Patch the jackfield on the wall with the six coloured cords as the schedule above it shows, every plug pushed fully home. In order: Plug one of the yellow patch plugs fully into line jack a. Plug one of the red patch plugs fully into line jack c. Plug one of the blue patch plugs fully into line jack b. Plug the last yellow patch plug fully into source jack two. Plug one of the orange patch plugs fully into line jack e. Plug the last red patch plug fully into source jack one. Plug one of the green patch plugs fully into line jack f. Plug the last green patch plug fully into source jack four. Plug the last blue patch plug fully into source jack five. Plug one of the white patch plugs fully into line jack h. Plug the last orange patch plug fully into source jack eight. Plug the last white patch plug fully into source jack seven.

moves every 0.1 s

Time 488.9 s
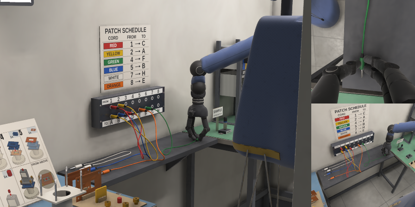C510 R559656870500600499418500558005t500483676i515510678m485511677e655522864

Rm500478489
Rt500530484
hold
R501500499
R501494499
R501484499501499500500
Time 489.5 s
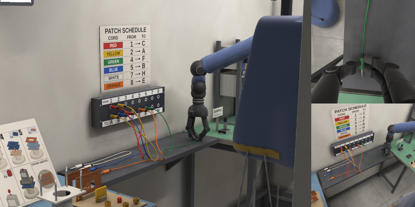C510 R559655870500600500418500558004t500484676i515510678m485511677e656522864

R500468498503496501500
R498454495505491503500e517484497
R493450490507487504500e514480496
R487455484508485504500e508483497
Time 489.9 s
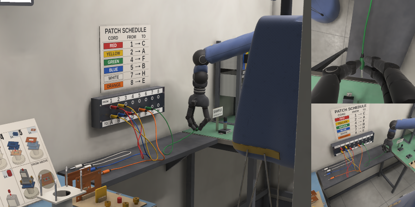C510 R558639869495600506412493548004t500484676i515510678m485511677e662515863

R479461477508483504500e499485498
R474467473508482503500e490486499
R471470471507482503500e484484498
R472471469506482502500
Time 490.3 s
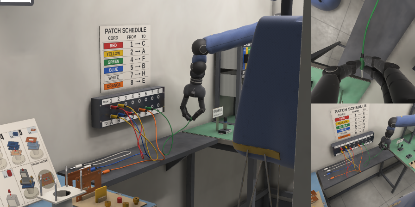C510 R547625859487598515404484522004t500484676i515510678m485511677e658508862

R472471469505481501500
R471472469504481500500
R470473469503481499500e473483497
R469474469502480498500e469480495
